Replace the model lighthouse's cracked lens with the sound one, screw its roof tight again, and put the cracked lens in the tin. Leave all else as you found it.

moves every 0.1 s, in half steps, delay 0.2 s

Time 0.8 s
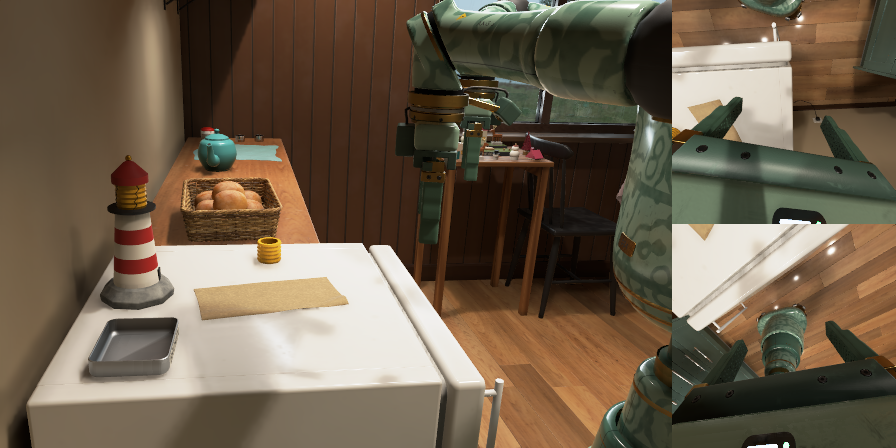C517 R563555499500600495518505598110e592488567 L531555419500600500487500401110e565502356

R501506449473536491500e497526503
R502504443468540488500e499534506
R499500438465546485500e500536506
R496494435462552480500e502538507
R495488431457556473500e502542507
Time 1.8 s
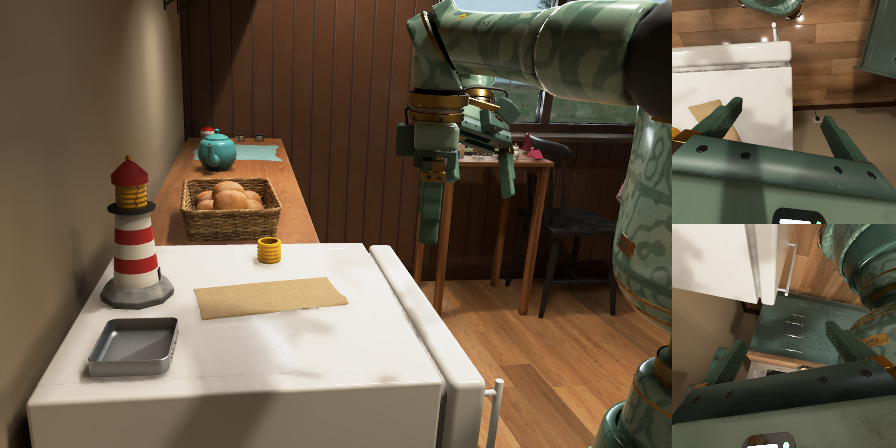C517 R561553468503577436589527536110e591505569 L531555419500600500487500401110e565502355

R456452462439570433500
R450450477436568428500
R442452493435564423500
R433456510432560421500
R430464525428558420500
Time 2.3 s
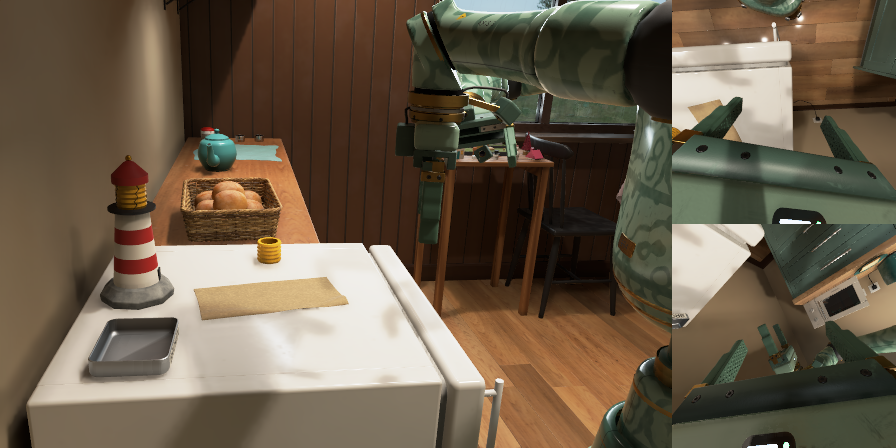C517 R551542456486537408591469474110e595519570 L531555419500600500487500401110e565502355

R427472541425556421500
R428480556424552425500
R428490570421550428500e535550501
R434504582422546433500e535544501
R440512590421544438500e532540502
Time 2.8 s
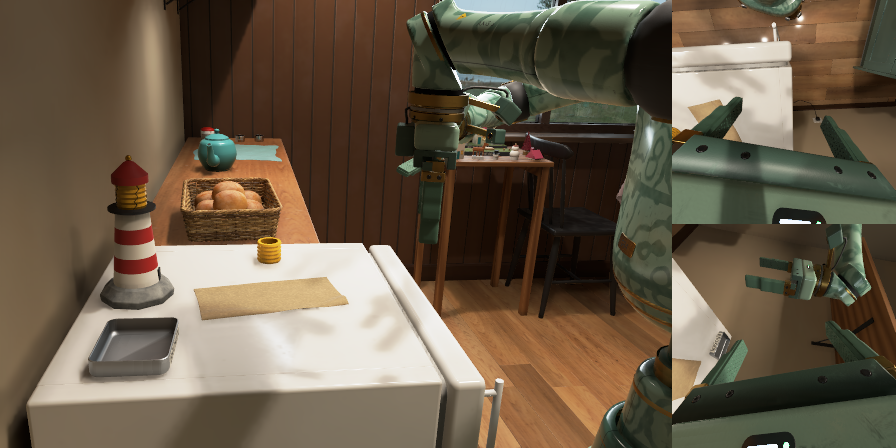C517 R532532464451499413525404487110e601531571 L531555419500600500487500401110e565502355

R446524598421544445500e532538502
R456530598426540452500e533532500
R466536601426540458500e533528500
R476540601431538464500e531526500
R484544595437536471500e529524501
